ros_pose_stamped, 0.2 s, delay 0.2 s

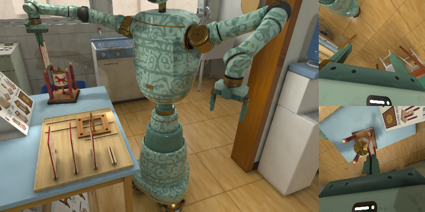R 384 -697 389, 0 1 -100, 76 -65 -1, 3. L 239 484 290, 1 -1 -100, -1 100 -1, 110. Base. Camera 971 748 717, -68 -56 -48, -64 77 2
right_pose: {position: {x: 0.3844, y: -0.6968, z: 0.3892}, orientation: {x: -0.909, y: -0.417, z: 0.000, w: 0.003}}
right_gripper: {position: 0.0027}
left_pose: {position: {x: 0.2391, y: 0.4844, z: 0.2901}, orientation: {x: -0.005, y: 1.000, z: -0.006, w: 0.004}}
left_gripper: {position: 0.1100}
base: {forward: 0.0000, left: 0.0000, turn_left: 0.000}

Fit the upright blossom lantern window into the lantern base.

right_pose: {position: {x: 0.3844, y: -0.6965, z: 0.3808}, orientation: {x: -0.909, y: -0.417, z: 0.000, w: 0.003}}
right_gripper: {position: 0.0000}
left_pose: {position: {x: 0.2392, y: 0.4847, z: 0.2899}, orientation: {x: -0.005, y: 1.000, z: -0.006, w: 0.005}}
